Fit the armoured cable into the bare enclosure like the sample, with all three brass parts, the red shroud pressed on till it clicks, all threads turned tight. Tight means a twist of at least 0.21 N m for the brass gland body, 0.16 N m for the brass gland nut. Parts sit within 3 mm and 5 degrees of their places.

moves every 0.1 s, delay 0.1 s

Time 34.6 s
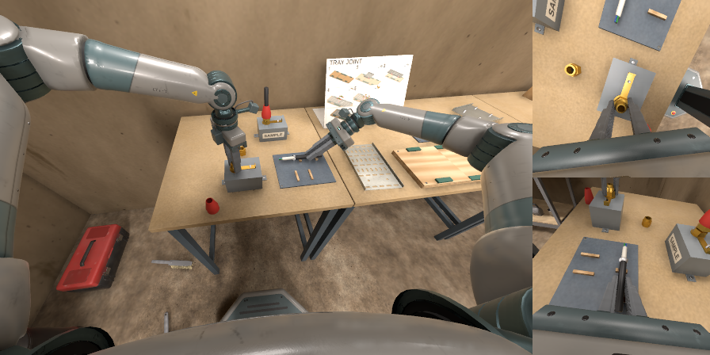C551 R548629385430571491488500599017e634561317 L477614357500600500539500408029e402521325

L499499499500577500500e498514503
L499499499500577500500
L499499499500578500500
L499499499500578500500e498512502
L499499499500578500500
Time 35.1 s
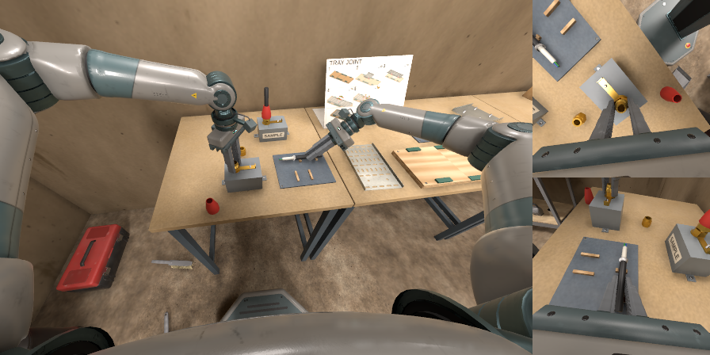C551 R548629385430571491488500599017e634561317 L477615357500600500440500420029e400526325

L499499499500577500500
L499499499500577500500e500510502
L499499499500577500500
L499499499500577500500
L499499499500574500500
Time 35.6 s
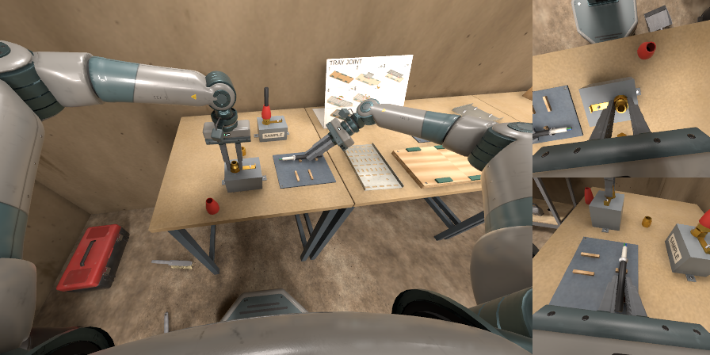C551 R548629385430571491488500599017e634561317 L477615357500600500400500502029e399529325

L499499499500554500500
L499499499500532500515
hold
hold
hold
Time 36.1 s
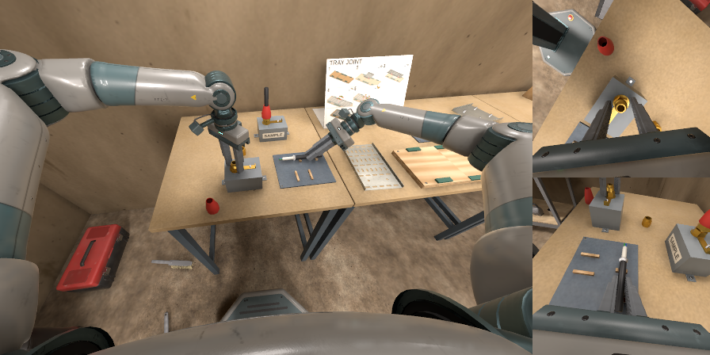C551 R548629385430571491488500599017e634561317 L477614357500600500424500565044e398532326

L500499498500496500500e503497501
L500499498500476500500e504495501
L500499499500454500500
L499500499500436500500
L499499499500427500500e503493500
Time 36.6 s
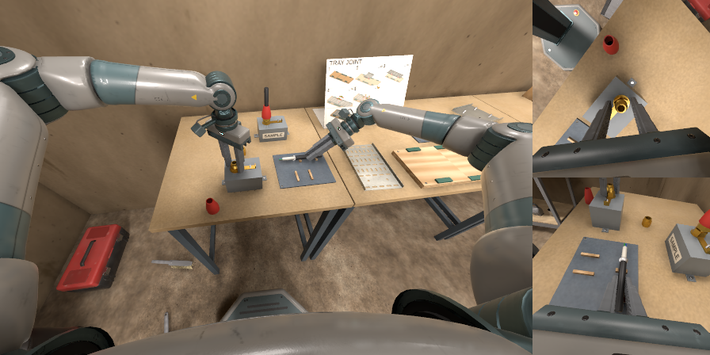C551 R548629385430571491488500599017e634561317 L477615357500600500409500542044e399530326

L499499499500424500500
L499499499500423500500
L499499499500423500500e504492500
L499499499500423500500
L499499499500423500500
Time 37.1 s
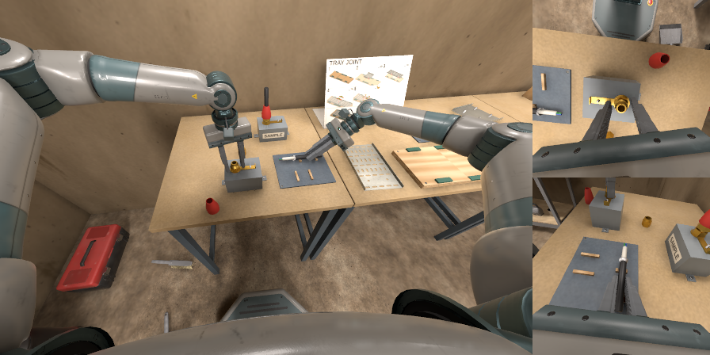C551 R548629385430571491488500599017e634561317 L477615357500600500417500444044e400527325

L499499499501423500500e504489499
L499499499501423500500
L499499499501423500500
L499499498500422500500e505489499
L500499498500422499500
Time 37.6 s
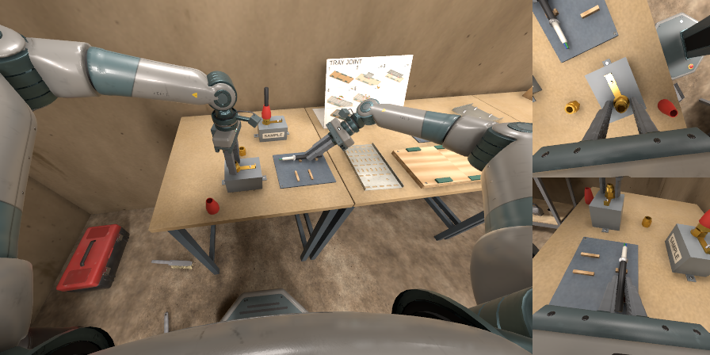C551 R548629385430571491488500599017e634561317 L477614357499600500507500400044e402522325

L500499499500423499500
L500499499500423500500e507487499
L499499499500423500500
L499499499500423500500
L499499499501423500500e510485499
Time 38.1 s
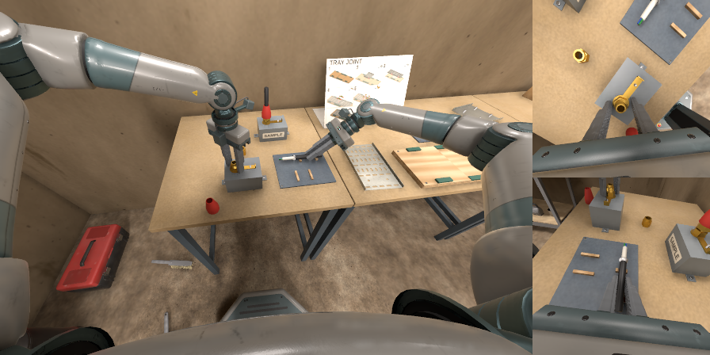C551 R548629385430571491488500599017e634561317 L477614357500600500590500456044e404516324

L499499499500427500500
L499499499500446500500
L499499499500468500500
hold
hold
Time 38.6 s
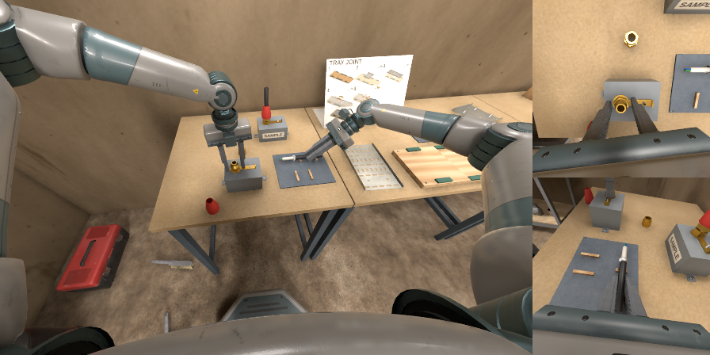C551 R548629385430571491488500599017e634561317 L477615357500600500595500532044e406512323

hold
L499499499500500500460
L499499499500500500460
L499499499500500500467
hold
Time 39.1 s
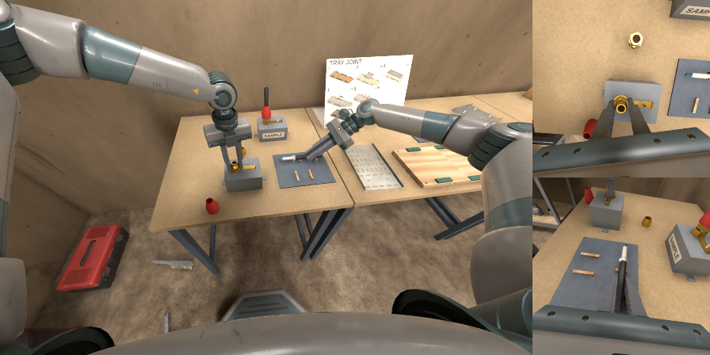C551 R548629385430571491488500599017e634561317 L477615357500600500594500534029e406512323

L499499499500504500500
L499499499500522500500
L499499499500543500500
L499499499500559500500e495514503
L499499499500567500500
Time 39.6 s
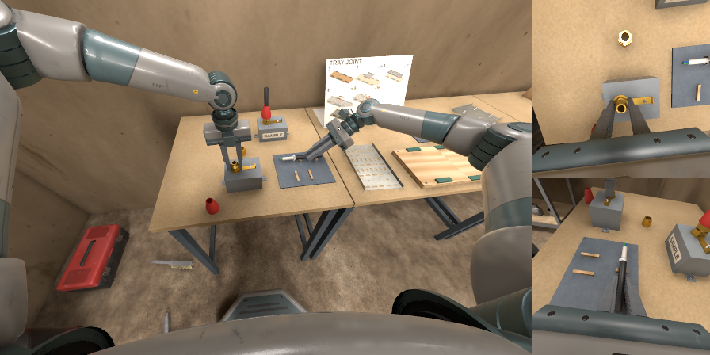C551 R548629385430571491488500599017e634561317 L477615357500600500600500508029e405514324

L499499499500569500500
L499499499500570500500
L499499499500570500500e494514502
L499499499500571500500
L499499499500571500500
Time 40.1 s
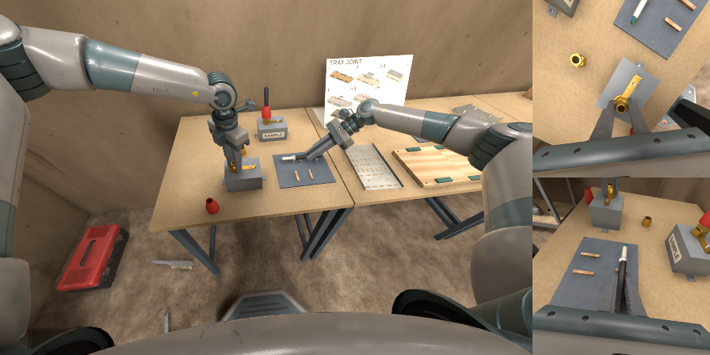C551 R548629385430571491488500599017e634561317 L477615357500600500566500425029e403519324

L499499499500571500500e496513502
L499499499500571500500
L499499499500571500500
L499499499500571500500e498511502
L499499499500571500500
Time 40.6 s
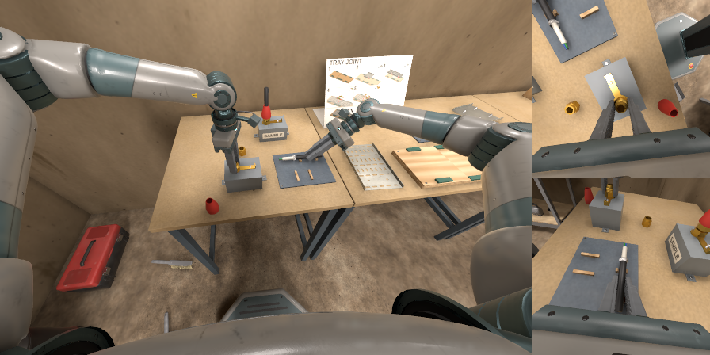C551 R548629385430571491488500599017e634561317 L477615357500600500467500406029e401525325

L499499499500571500500
L499499499500571500500
L499499499500571500500e499510502
L499499499500571500500
L499499499500571500500
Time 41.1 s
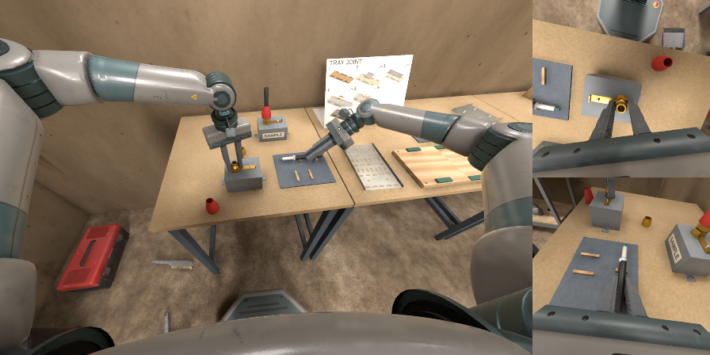C551 R548629385430571491488500599017e634561317 L477615357500600500407500464029e399528325

L499499499500570500500
L499499499500563500500e502507502
L499499499500553500500
L499499499500536500500
hold
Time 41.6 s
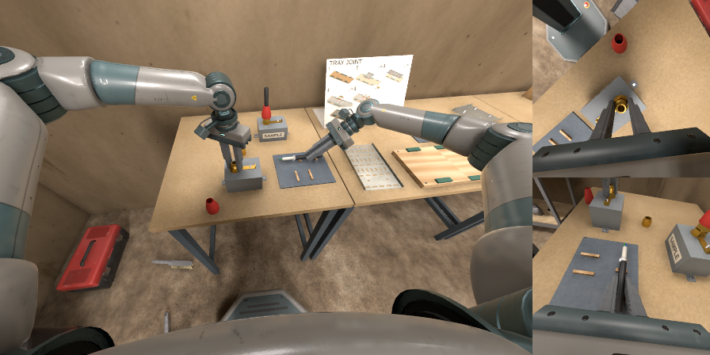C551 R548629385430571491488500599017e634561317 L477615357500600500414500550029e399531326

hold
hold
hold
hold
L499499499500503500527
hold
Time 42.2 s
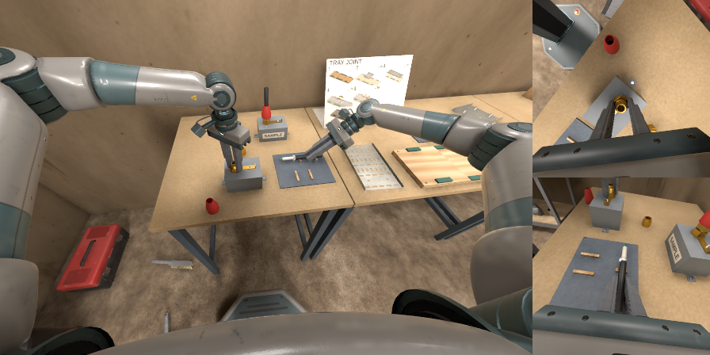C551 R548629385430571491488500599017e634561317 L477615357500600500416500555032e399531326

hold
hold
R499496499 L500498498
R499483499 L498489496
R498466498501500499500 L495479492
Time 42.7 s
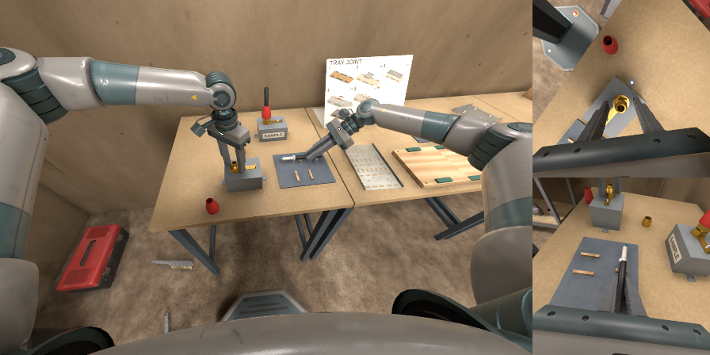C551 R548629385430571491488500599017e634561317 L477615357500600500418500557056e399531325

R492448496504499496500 L487475481
R484439492507498492500 L477477471
R470442486512496486500 L462480470
R458450482517494480500e484446513 L449481476e455490470
R449460479520492475500 L439480487
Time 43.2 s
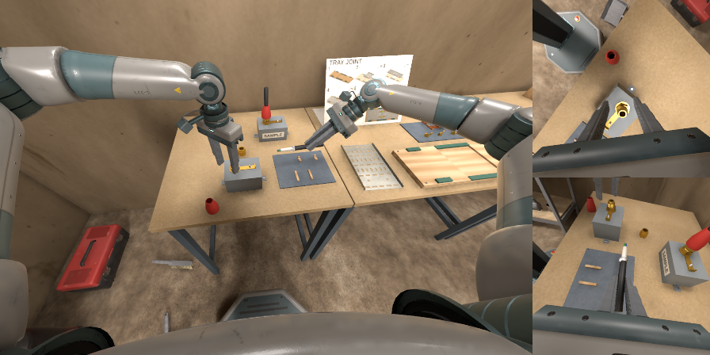C551 R542611383437578496485493599017e634546317 L469606349500600500418500557056e387526319

R445465478522490472500 L432480495
R444469476522490470500 L429480501
R444470476521489469500 L429480503
R444470476520489468500e413431530 L428480504500500501500e460499460
R444469476519489467500 L429479504
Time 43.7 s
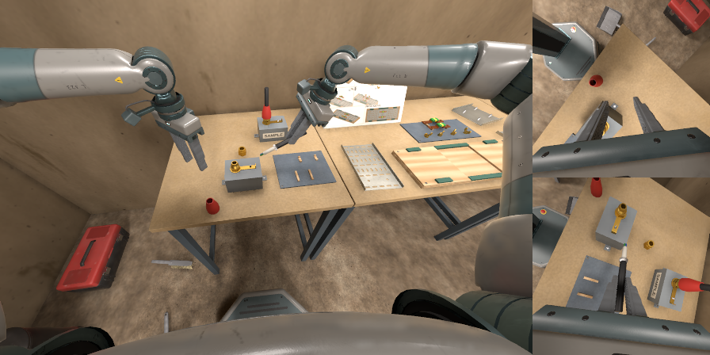C551 R524599375468594512468477592017e620526326 L446600348501600500418501557056e372525306

R444467476519489467500 L429479504
R444467476518489466500 L432481504
R445466476516489465500 L441485503
R445466475515490465500 L452491503
R445465475513490465500e369465476 L469500502e490503486
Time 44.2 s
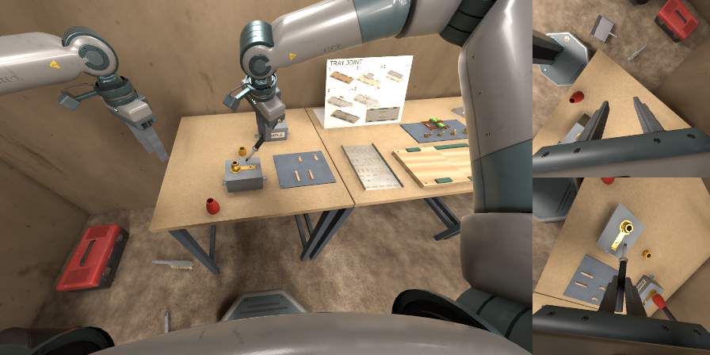C551 R500586366513593535441478578017e567498333 L417592351501600500418501557056e357526289

R447466476512491466500 L484506500
R453471478510492469500 L494506500
R462478481508494474500 L499504499
R475490487505496483500
R486500492503498490500
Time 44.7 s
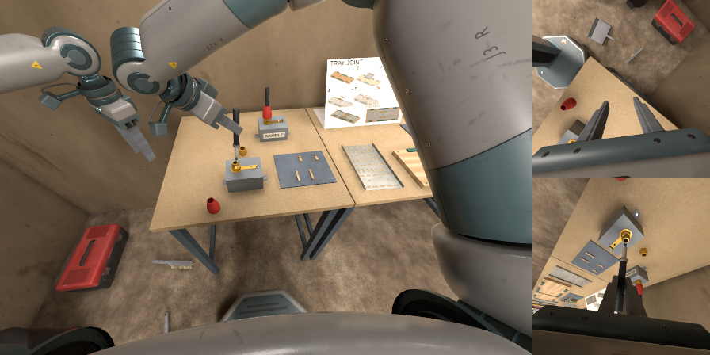C551 R480574358545574550428497569017e527491322 L411594352500600500418500557056e356527288

hold
R500504498
R501501499
hold
hold
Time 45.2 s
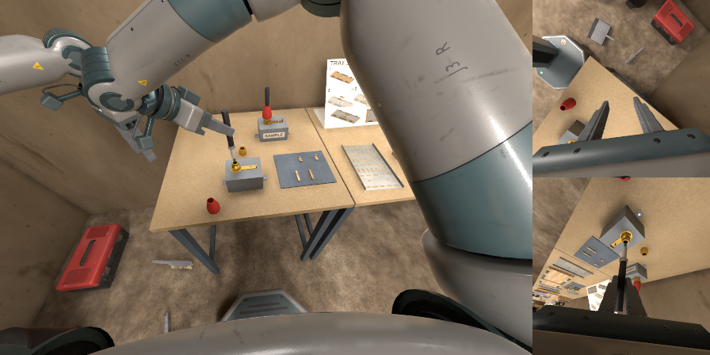C551 R478575357548571551427500568017e523492321 L411594352500600500418500557056e356527287

hold
hold
R502499499 L502498499
R504499499 L503498499
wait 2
R502499499
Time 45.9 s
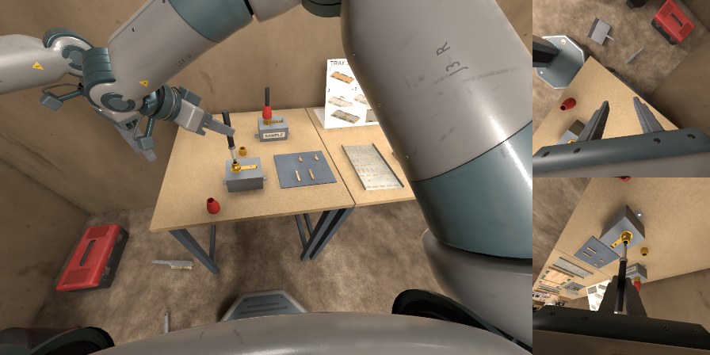C551 R478576357548571551427500568017e524492321 L411594352500600500418500557056e356527288

hold
hold
R501504499
R501510499
R501516499
R501519499
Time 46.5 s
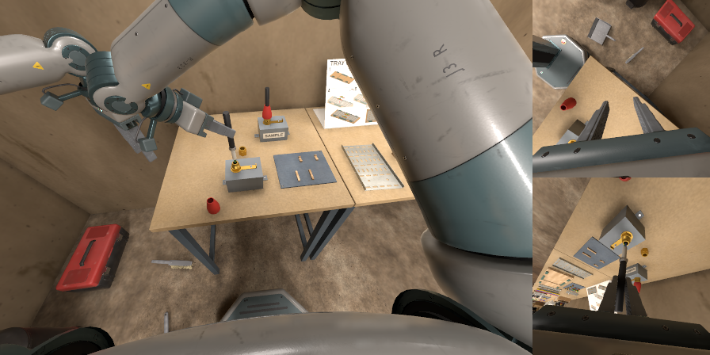C551 R478578357548571551427500568017e523494322 L411594352500600500418500557056e356527288

R501522499
R501525499
R501527498
R501528498
R501523499
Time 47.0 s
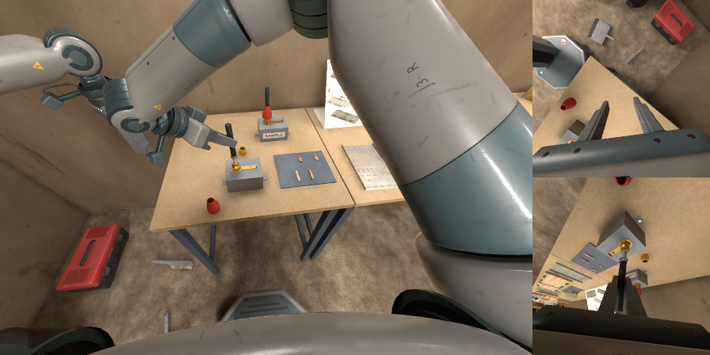C551 R478588357548571552427500568017e521499324 L411594352500600500418500557056e356527288

R501517499
R501510499
hold
hold
hold
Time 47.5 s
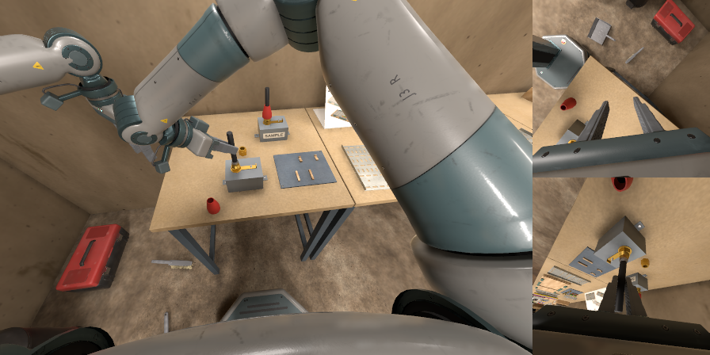C551 R478593357548571552427500568017e519502325 L411594352500600500418500557056e356527288

hold
R501501499500500500529
hold
hold
hold
R502491500
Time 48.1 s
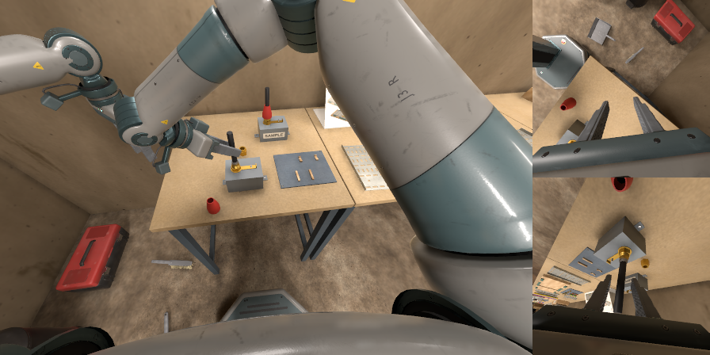C551 R478593357549570552427500568046e519502325 L411594352500600500418500557056e356527288

R504478501
R508465506
R514458512
R517463519498499501500
R516476525493496502500
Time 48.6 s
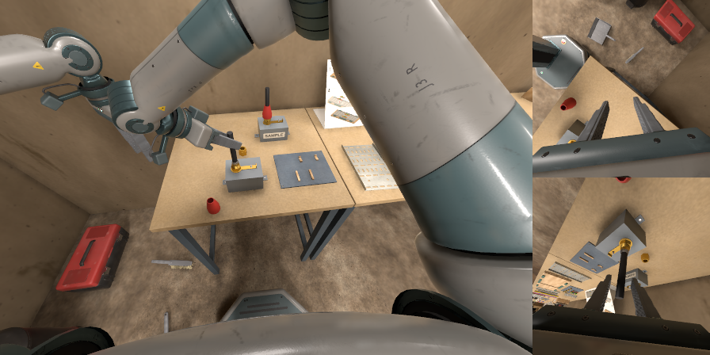C551 R481583360548571552427500568046e525496324 L411594352500600500418500557056e356527288

R511497530486491503514e533505516
R505520536478486505500
R500538541473481507500
R497548543470478509500
R495552544470475511500
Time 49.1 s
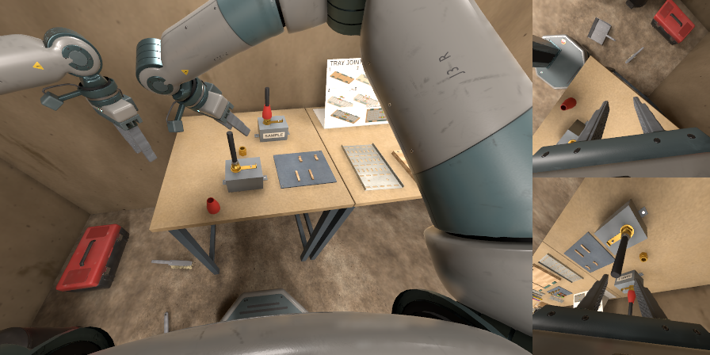C551 R483587373537584539417511555060e540504334 L411594352500600500418500557056e356527288

R495552543470473513500
R494552542472473515500
R494552540475474516500
R495551534479477515500
R497550526485482513500
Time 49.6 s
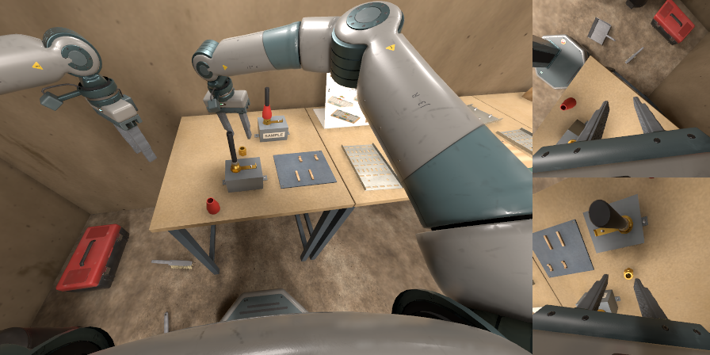C551 R481605388514598513403510522060e547524342 L411594352500600500418500557056e356527287

R498543516491488509500
R500534508
R500522503
R501511500500499501500
hold
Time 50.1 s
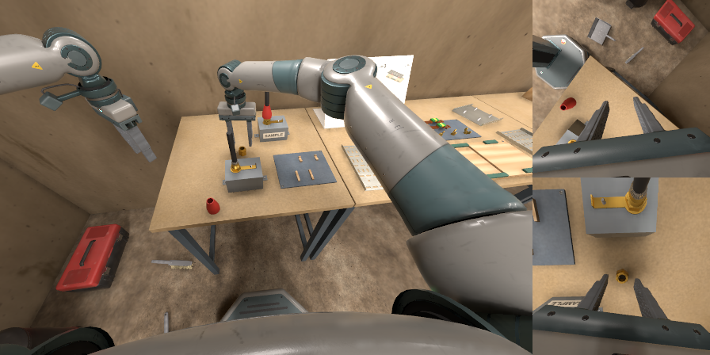C551 R480621395500600500400500505060e547541344 L411594351500600500418500557056e356527287

hold
hold
R500509499500500500486
R499518499
R499522499
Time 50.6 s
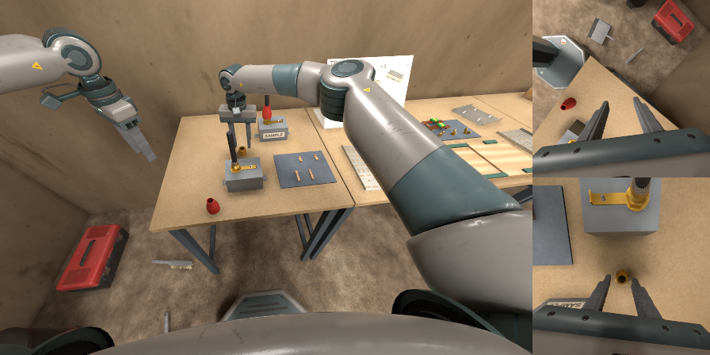C551 R480625396500600500400500504046e547543345 L411594352500600500418500557056e356527287

R500518499
R501511498
hold
hold
hold
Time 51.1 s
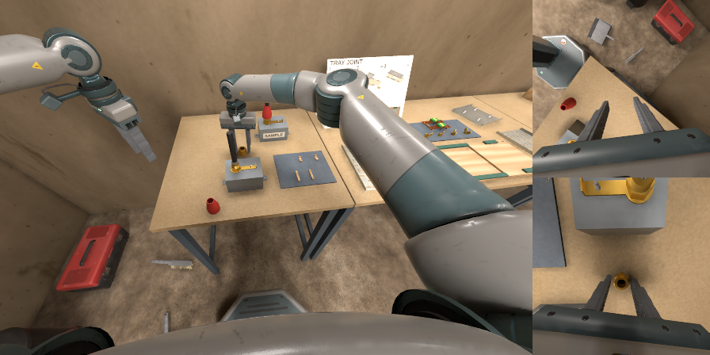C551 R479630396500600500400500504046e546546344 L411594352500600500418500557056e356527287

R501499499500500500460
R501499499500500500460
R501499499500500500466
hold
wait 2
R501484498
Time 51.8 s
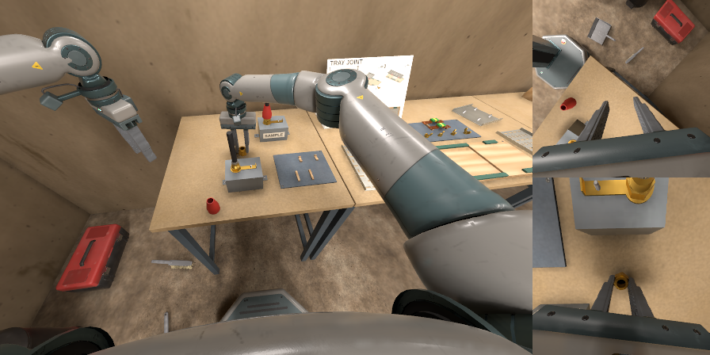C551 R479630396500600500400500504031e546546344 L411594352500600500418500557056e356527287

R501467497500499500500
R501447494500496500500
R501435490500492500500e504462497
R501430484500487500500e506458496
R501429478500483500500
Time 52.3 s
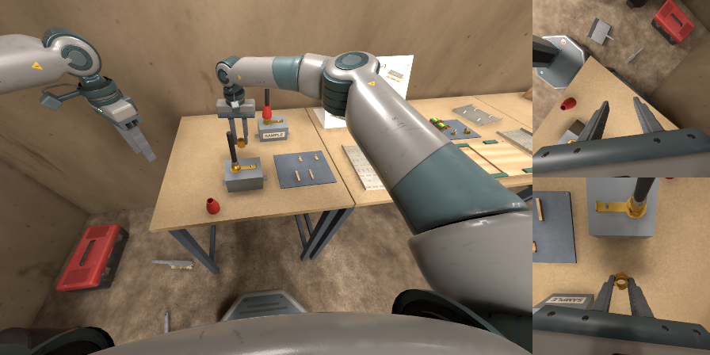C551 R479612393500600500400500497031e549535344 L411594352500600500418500557056e356527287

R501430472500478500500
R500432466500473500500
R501436460499468500500
R500439455499464500500
R500443451499460500500
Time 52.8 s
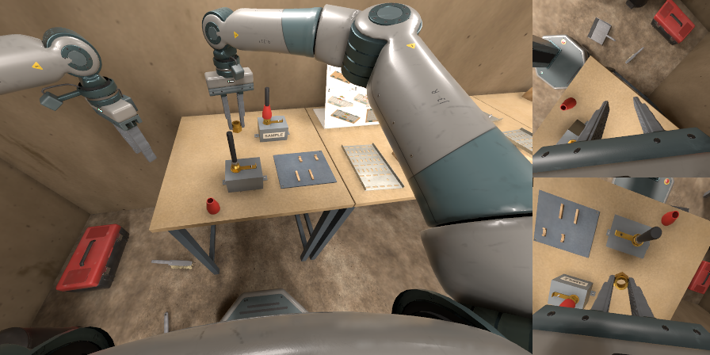C551 R479586381500600501408500462031e555519341 L411594352500600500418500557056e356527287

R500446448499458500500
R500451448499457500500e509473491
R500458451500460500500e507477492
R501473459500466500500
R501489467500474500500
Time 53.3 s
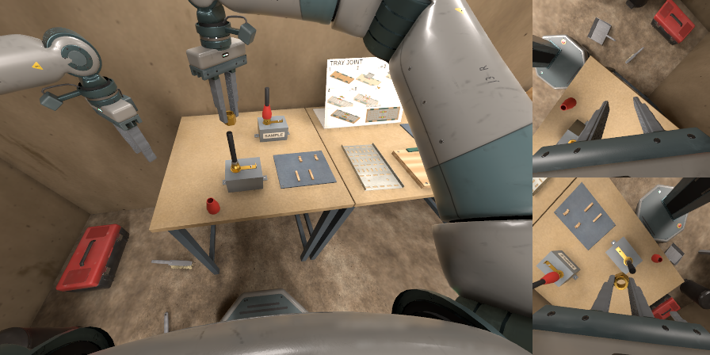C551 R478569363500600501438500422031e559510338 L411594352500600500418500557056e356527287

R501504479499484499500
R501512489
R501511495
R501507498500499500500
hold
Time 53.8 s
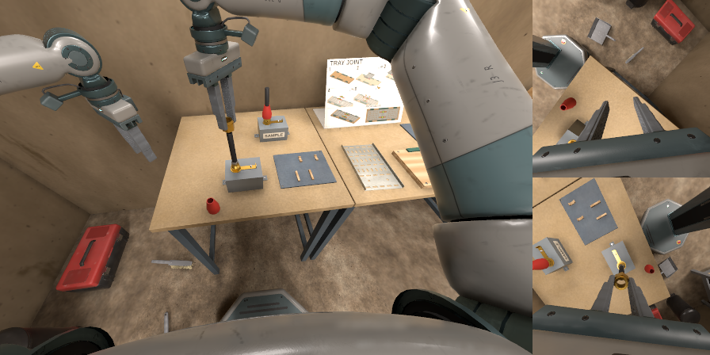C551 R478571357500600500453500411031e561510338 L411594352500600500418500557056e356527287

hold
hold
hold
R501506499
R501513499
R501520499
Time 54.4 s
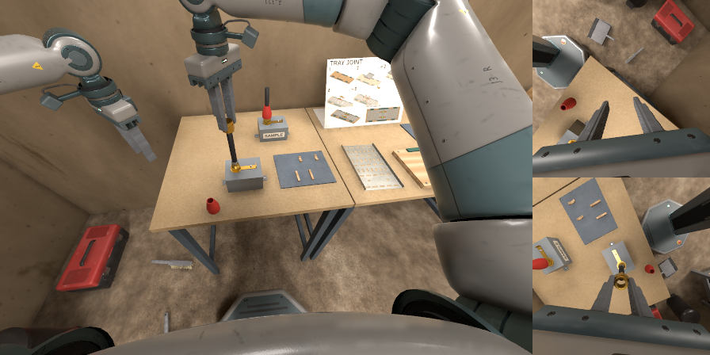C551 R478572357500600500454500411031e561511339 L411594352500600500418500557056e356527287

R501524499
R501529499
R501535499
R501544499e500524507
R501551499e500528508
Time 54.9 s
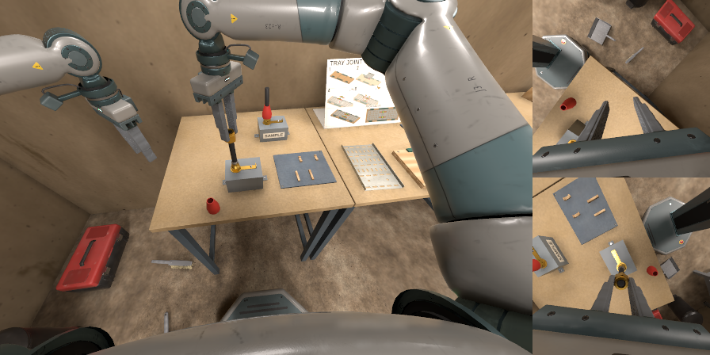C551 R478583357500600500454500411031e561518341 L411594352500600500418500557056e356527287

R501551499e499530508
R502547498e499528507
R501537498e499523505
R502529499e498519504
R501521499e498515503
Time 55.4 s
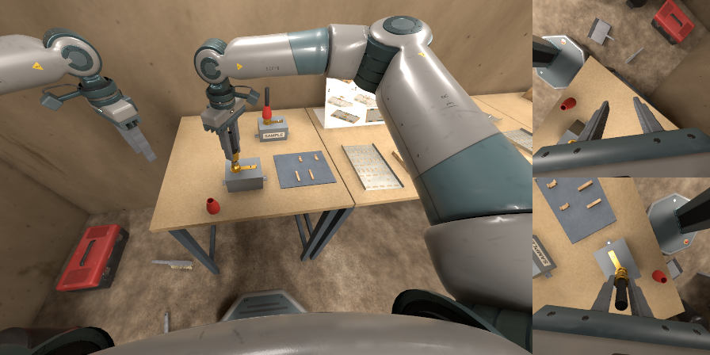C551 R478602357500600500454500411031e561527344 L411594352500600500418500557056e356527287

R501517499e499511502
R501511499
hold
hold
hold
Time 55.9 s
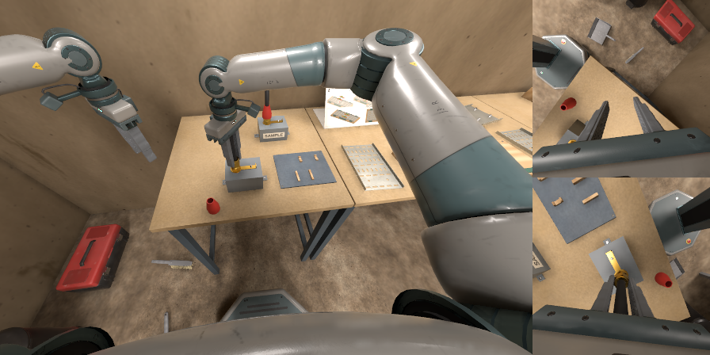C551 R477607357500600500454500411031e561530344 L411594352500600500418500557056e355527287

R501501499500523500500
R501501499500546500500
R501501499500566501500
R501501499500573501500e497490498
R501501499500576501500
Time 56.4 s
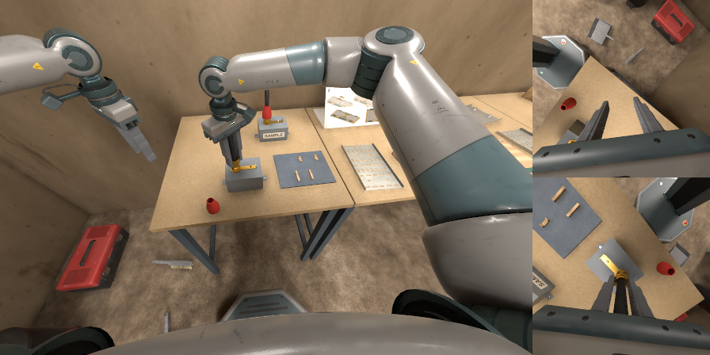C551 R477607357500600500419500441031e561528344 L411594352500600500418500557056e356527288

R501500499500577500500
R501500499500578500500
R501500499500578500500
R501500499500578501500e495487497
R501500499501577500500
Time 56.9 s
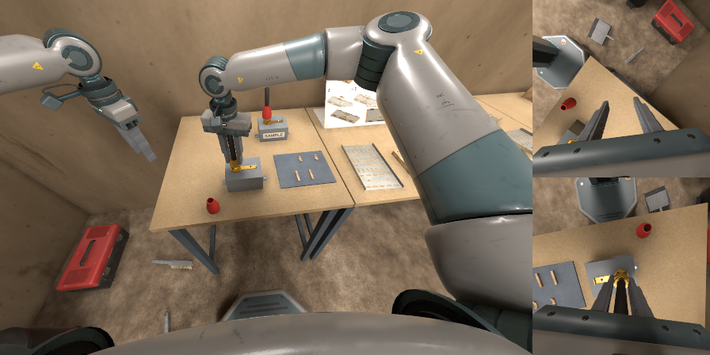C551 R478607357500600500408500540031e560523343 L411594352500600500418500557056e356527287

R501499499501577500500
R501499499500577500500
R501499499501577500500e493485495
R501499500501577500500
R501499500501577500500e491481493
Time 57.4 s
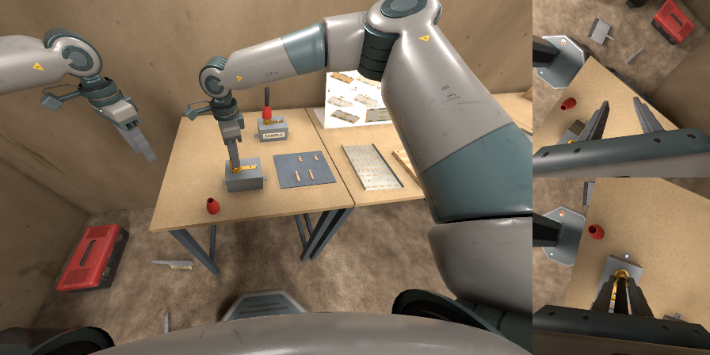C551 R478607357500600500488500599031e558516341 L411594352500600500418500557056e355527287

R501499500501577500500
R501499500500577500500
R501499500500577500500e488480491
R501499500500577500500
R501499500500577500500
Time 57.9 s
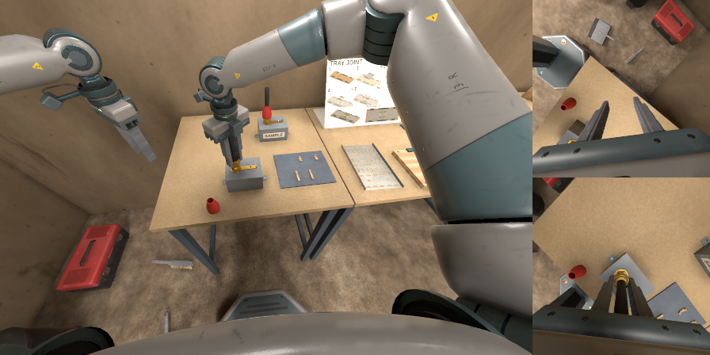C551 R477607357500600500580500560031e555508338 L411594352500600500418500557056e356527288

R501499500500577500500
R501499500500577500500
R502499500500577500500
R502499499500577500500
R502499499500577500500e477477484
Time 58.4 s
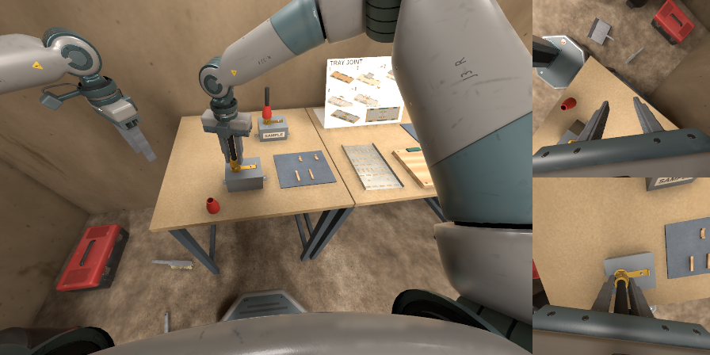C551 R478607357500600500592500461031e549499333 L411593352500600500418500557056e356527288

R502499499500573500500
R502499499500554500500
R502499499500531499515
hold
R502499500500504500500
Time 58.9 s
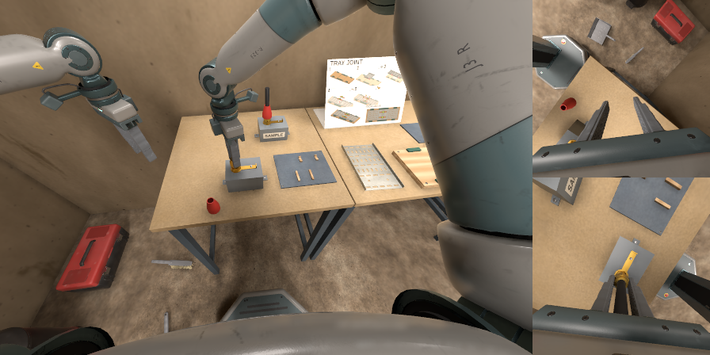C551 R478607357500600500541500409036e544493328 L411594352500600500418500557056e356527288

hold
R500499499500497500500
R500499498500478500500
R500499498500456500500
R501499499500438500500
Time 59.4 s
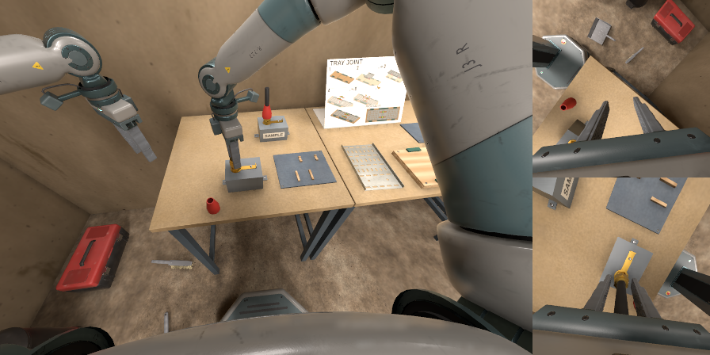C551 R478607357500600500547500412046e545494329 L411594352500600500418500557056e356527288

R502500500500430500500
R502500500500427500500
R501499499500426500500
R501499499500426500500 L501499499
R501499499500426500500e513524512
